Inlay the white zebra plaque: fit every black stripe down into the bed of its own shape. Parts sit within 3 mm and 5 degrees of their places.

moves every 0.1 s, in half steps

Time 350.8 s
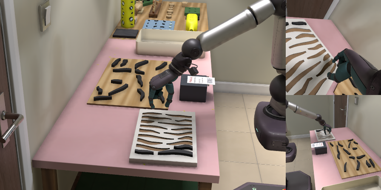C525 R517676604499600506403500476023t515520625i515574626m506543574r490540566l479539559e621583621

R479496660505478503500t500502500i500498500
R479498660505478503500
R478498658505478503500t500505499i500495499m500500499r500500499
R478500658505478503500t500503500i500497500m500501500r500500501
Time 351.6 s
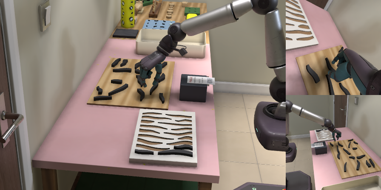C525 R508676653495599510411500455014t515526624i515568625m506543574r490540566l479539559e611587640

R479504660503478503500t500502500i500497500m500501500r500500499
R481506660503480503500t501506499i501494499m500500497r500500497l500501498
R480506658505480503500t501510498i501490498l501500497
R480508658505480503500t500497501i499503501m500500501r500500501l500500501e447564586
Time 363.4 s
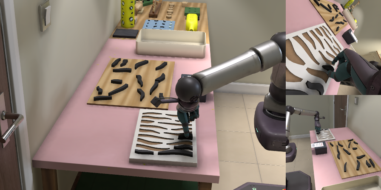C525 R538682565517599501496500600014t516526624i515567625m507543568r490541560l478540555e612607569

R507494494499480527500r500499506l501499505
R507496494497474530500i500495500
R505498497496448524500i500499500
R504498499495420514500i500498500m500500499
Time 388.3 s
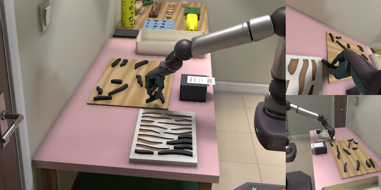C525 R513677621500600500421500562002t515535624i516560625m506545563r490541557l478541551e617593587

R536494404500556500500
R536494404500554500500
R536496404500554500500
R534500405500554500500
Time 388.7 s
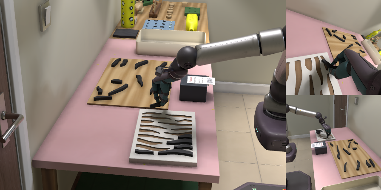C525 R519676606500600500442500582002t515535624i516560625m506545563r490542556l478542551e622601572

R534502405500554500500
R534504405500554500500
R534504407500554498500
R536506404500554498500
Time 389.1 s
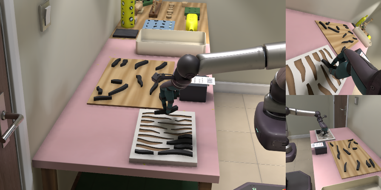C525 R524676592500600500468500595002t515535624i516560625m506545563r490542556l478542551e623610562

R536508406500554498500
R534514407500552498500
R532518414500550498500
R526522430500540498500
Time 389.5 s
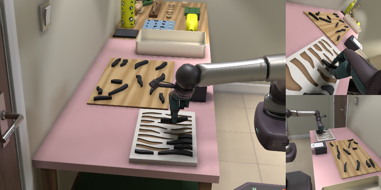C525 R529678577500600500496500600002t515535624i516560625m506545563r490542556l478542551e621618556

R520524448500530500500
R513518470498518500500e490528484
Re496516491
hold
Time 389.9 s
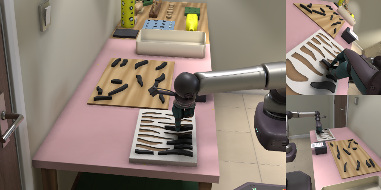C525 R531681570500600500509500600002t515535624i516560625m506545563r490542556l478542551e619623553

R502500500
hold
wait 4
R500506502503504497500
R497512503505508497500
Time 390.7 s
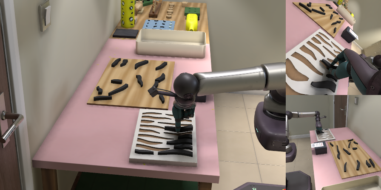C525 R531682570501600501510499599002t515535624i516560625m506545563r490542556l478542551e619623553

R497516503
R499516502
R500514500
R502512501
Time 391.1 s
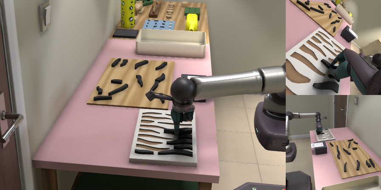C525 R531685570502600502513497599002t515535624i516560625m506545563r490542556l478542551e617626552

R502512501
R502514501
hold
hold
Rt502507498r500501500
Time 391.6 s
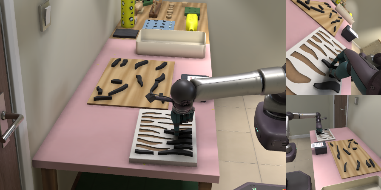C525 R531686570501600502513498599002t515535624i516560625m506545563r490543556l478542551e617626552

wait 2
R502504501t501504499i501496499
R502500501t499500500i500500501r500499500
R502498501t500498500i500502500
Rt500496500i500504500
R502492501
R502484501i499502500
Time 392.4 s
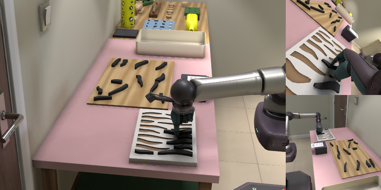C525 R531686570502600502513498599007t515532624i516564626m506545563r490542556l478542551e617626552

R502474501t500498500m500500501r500500501l500500501
R502470501t500494501i500505500m500499505r500500503l500498503
R506476507496488501500t500494501i500505500m500499504r500499503l501497504
R512486514495470503500t500495500m500499507r500498506l500499504
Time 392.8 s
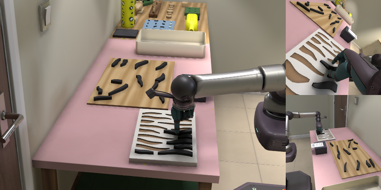C525 R531682570502600502512498599014t515527625i515568626m506544566r490542559l478540553e617624553

R512494514495434503500m500500504r500499505l500500503
R509496510497402503500m500501504l500500502
R505498505499378502500t500499500m500500502r500500503l501500502e603422542
R502498501500368502500m500500502
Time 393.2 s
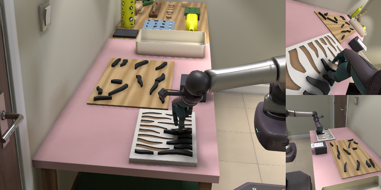C525 R532681572500600499470501596017t515525624i515570626m506544571r490540564l478540557e630615556

R502498501500362502500m500500502r500500502l500500502
R502500501502362501500m500500502
R504500501500360502500
R504502499500364502500m500500502l501500501
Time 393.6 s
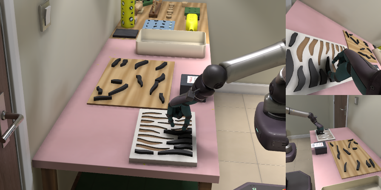C525 R532681572501600500414501552017t515524624i515570626m506544573r490540566l478540558e639598572

R504500499499384502500m500500501
R502498500499410504500
R502502500499444504500l500499501
R502510500
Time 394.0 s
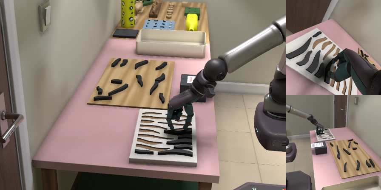C525 R532682572501600500400501500017t515524624i515570626m507544574r490540566l479539559e634587594

R502518500
R500526502500496500500
R502532501500498500500
R503538503
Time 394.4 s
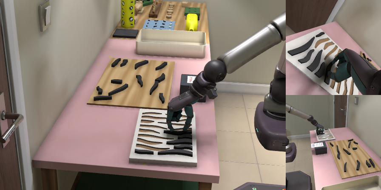C525 R532684572499600500400499495018t515523624i515568625m507544574r490540566l479539560e633586595

R505538503
R505538503i500501500
Ri501500500m500500499r500500499l500500499
hold
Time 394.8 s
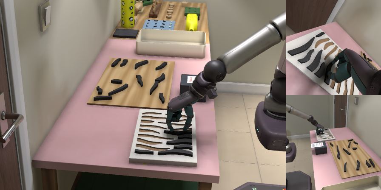C525 R532684572499600499400499495018t515523624i515569625m507544574r490540566l479539560e632586595

Ri500500501
Rm500500499l500501499
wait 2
R507520502r500500499
R505500505t500501500
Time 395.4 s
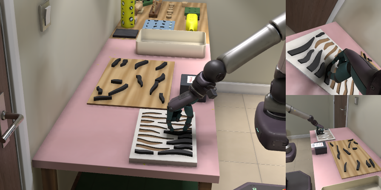C525 R532684572499600499400499494018t515523624i515568625m507544573r490540564l478540558e632586595

R502474524t500500501i500503500m500500501r500500501l501499501
R498450550502498500500t500498500i500504500m500500502l500500501
R490438589500496500500l500500501
R487442619500494500500t501500500i500501500
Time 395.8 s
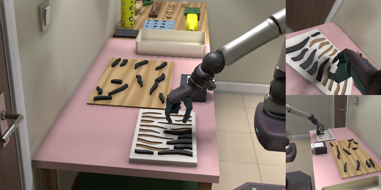C525 R531677579500600500400500493021t515521624i515572625m507544574r490540566l478539559e634584602

R484458640500492500500
R482470649500492500500t500503500i500497500
R482480655500492500500t500504500i500496500m500500499
R482486657500492500500t500504500m499500500
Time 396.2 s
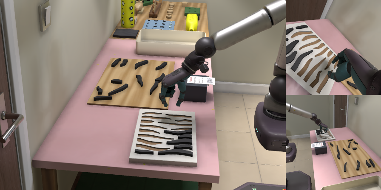C525 R528673602500600500401500489016t515525624i515569625m507544574r490540566l478539559e634582614

R482490657500492500500t500501500i500499500
R482494657500490502500t500505499i500495499m500500499r500500499l501500499
R480502658500490502500t500501500i500499500m501500500r499500500l501500500
R482512655500490502500t500505499i500495499m500500499r500500499l500500499e433510496
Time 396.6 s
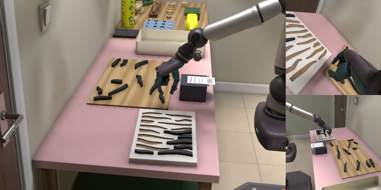C525 R524672626500600500401500485012t515528624i515566625m507543573r490540565l479539559e629582617

R482528641t500500501i500500501m500500501r500500501l500500501
R485542621500494502500t500502500i500498500l500499500
R491550585t500498501i500502501l500500501
R495550553t500499500i499500500
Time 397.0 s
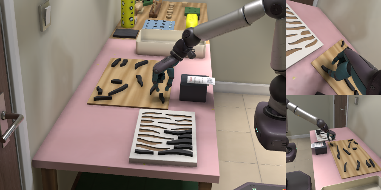C525 R521679644500600500402500482011t515529624i515566626m507543574r490540566l479539560e618584617

R498536525
hold
hold
R502502501
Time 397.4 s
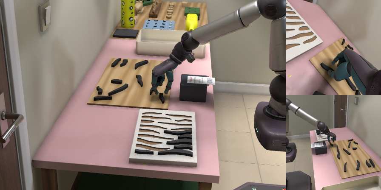C525 R521682645500600500402500481011t515528624i515566625m507543574r490540566l478539560e614585617

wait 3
R502498501500498500500
hold
hold
R502500501500500500500
hold
hold
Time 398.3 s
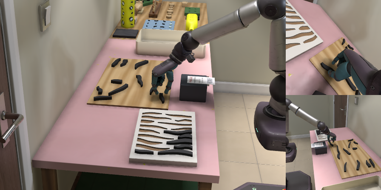C525 R521682646500600500402500481011t515528624i515566625m507543574r490540566l478539560e613585617

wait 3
R504506501
R506514500
R506522500
R504522501
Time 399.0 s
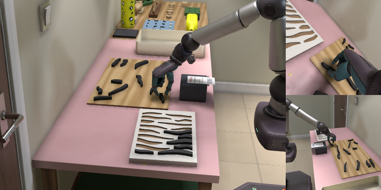C525 R522684646500600500402500481011t515528624i515566625m507543574r490540566l478539560e613586617

R504518501
R502514500t500505500i501495500
hold
Ri501494500
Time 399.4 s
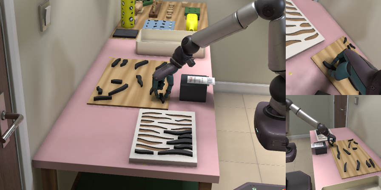C525 R522687646500600500402500481006t515531624i516562626m507543574r490540566l478539560e611586618

R500502502t500504500i501495500
Ri500495500
Rt500501499i500497499
Rt500505498i500494497m500500498r500500498l500500498
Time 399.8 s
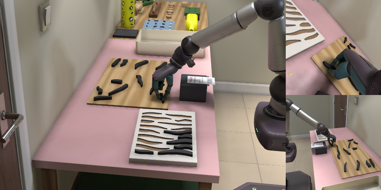C525 R522687646500600500402500481003t515533625i516559626m507543574r490540566l478539560e611586618

Rt500509497i501492497m500500497r500500497l501500497
Rt501509498m500500497r500500497
R502496500m500500497r500500497l501501497
R502480500m500500497r500500497
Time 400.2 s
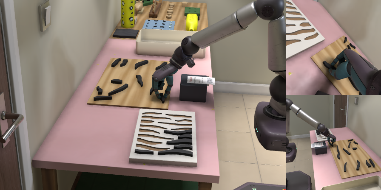C525 R522687646500600500402500481002t515534624i516559625m507544571r490540563l479540557e611586618

R504460499500502500500m500500497r500500497l500500498
R506434490500508500500m500500497r500500497l500500498
R508420475500516500500
R512424456500530500500m500500497r500501497l500501498
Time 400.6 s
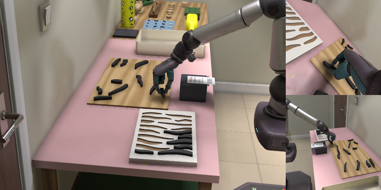C525 R522680644500600500401500484002t515534624i516559625m507544567r490540559l479540554e617584617

R516442440500540500500
R515462430500548500500m500500497l500501498e571490478
R516476426500550500500m500500497r499501499e559494473
R516486424500552500500e545500460
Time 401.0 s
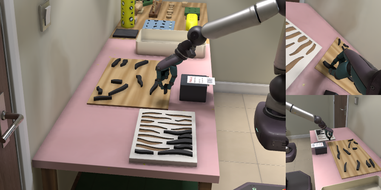C525 R525672635501600500400501507002t515534624i516559625m507544564r490541557l478541552e629582614

R516492424500554500500e535504444
R515496422500554502500m500501499r500501499e528514416
R517496421500554502500e524524391
R517496419500554502500
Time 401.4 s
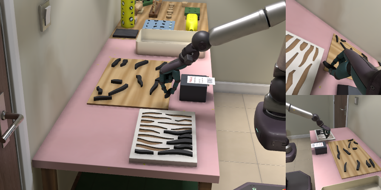C525 R527672623501600500406501534003t515534624i516559625m507545562r490542556l478541551e633584604

R519496419500554502500
R517500421500554502500
R517504421500554502500
R518506423498554500500
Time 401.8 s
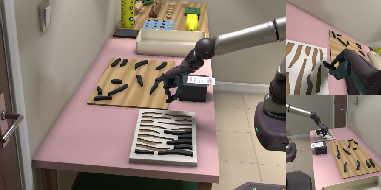C525 R530672611500600500420500559003t515534624i516559625m507545562r490542556l478541551e636592583

R517508421498554500500
R520510423500554500500
R519514421500554500500
R519516421500554500500
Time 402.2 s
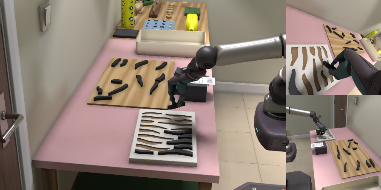C525 R532673598500600500440500580003t515534624i516559625m507545562r490542556l478541551e638603567

R518520423500554498500
R518524423500552498500
R517530428500550498500
R513534439500542500500
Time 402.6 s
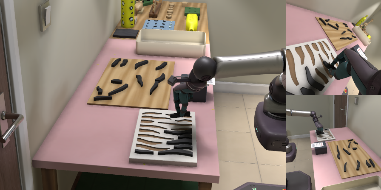C525 R535677586500600500465500594003t515534624i516559625m507545562r490542556l478541551e635613557

R512534456500532500500
R508526473
hold
hold
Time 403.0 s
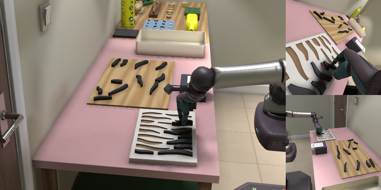C525 R536681580500600501478499598003t515534624i516559625m507545562r490542556l478541551e633619553

R502500500498502500500
hold
R500498502
hold
hold
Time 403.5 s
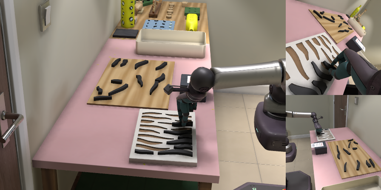C525 R536681580500600500479500598003t515534624i516559625m507545562r490542556l478541551e633619553

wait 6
R500506502
R498512500502500500500
R498516500
R499514502
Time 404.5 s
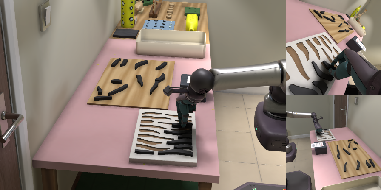C525 R536683580500600500479500598003t515534624i516559625m507545562r490542556l478541551e633620552

R500512502
R500512502
R502516501
R502518501
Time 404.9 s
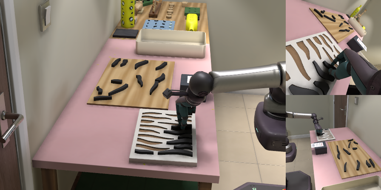C525 R536685580500600501479499598003t515534624i516559625m507545562r490542556l478541551e632621552

R502514501
hold
hold
hold
Rt500505498i501495498m500500501e497492505
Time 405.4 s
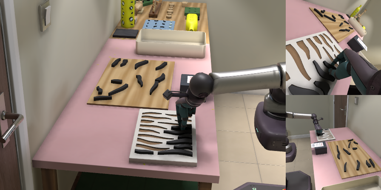C525 R536686580499600501479499598003t515534624i516558625m507545562r490542556l478541551e632621552

Rt500504499i500496499m500500502r500500501l500500501e493468522
Rt500503499i500497499m500499503r500500502l501499502e488446542
R502508501t500502500i500498500m499499504r500499503l501499503e483434556
Ri500499500m499499504r500499503e478430561
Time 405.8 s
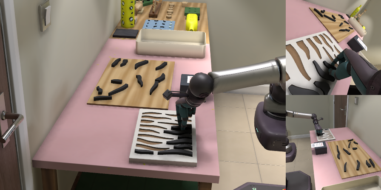C525 R536686580500600501479499598003t515533624i516558625m507544565r490542558l479541553e631614557

Rt500501500m500500504r500499503l500499502e475434564
Rm500500502e471438565
R502506500r500500501e475452556
R502500500t500499500i500501500m500500498r500500498l500501499
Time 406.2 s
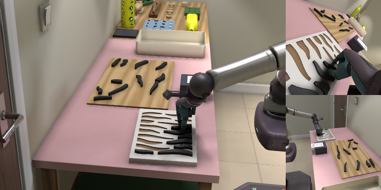C525 R536686581500600501479499598003t515533624i516558625m506544569r490541561l478540555e627604567

R502498500t500498500i500502500
Rt500496500i500504500
R502494500
R502486500
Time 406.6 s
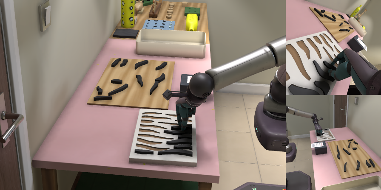C525 R536686580500600501479499598007t515530624i516562625m507544567r490541559l478541554e626602569

R500478502i499501500
R500474502
R502476501500490500500t500501500i499501500m500500502r500500502l501499502
R504484499498478500500i500502500r500500504l501498503
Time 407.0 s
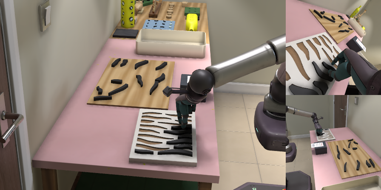C525 R536683580500600501478499598009t515529624i515563625m507544567r490541560l478540554e627601570

R504492499498452500500t500500501m500500502r500499504l501499504
R504496501498424500500m500500502r500500504l500500503
R502498501500402500500m500500502r500500502l500500502
R502498501500390500500t500500499m500500502r500500502
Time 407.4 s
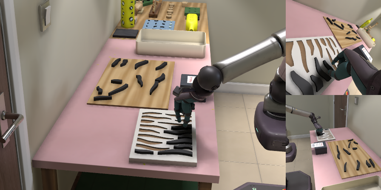C525 R536682580500600500448500585010t515529625i515565625m507544570r490540565l479539559e632595578

R502500501500386500500t500500499m500500502
R504500499500384500500m500500502l500500501
R504500499499384502500m500500502
R504500499499384502500m499500502
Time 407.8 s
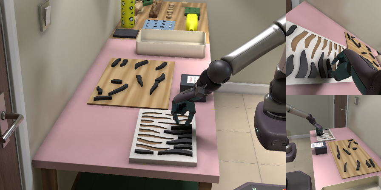C525 R536682580501600500408501540010t515529624i515565625m507543572r490540566l478539560e635586596

R502498500499394502500
R502496501499412502500m500500501
R500498502499436502500m500500501
R500506502
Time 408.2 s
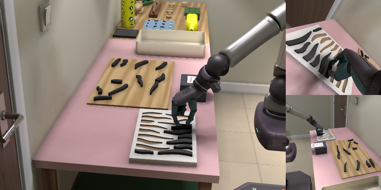C525 R536682580501600500400501490010t515529624i515565625m506543574r490540566l478539560e633582611

R500516502500482502500
R500522502
R500524502
R503528503
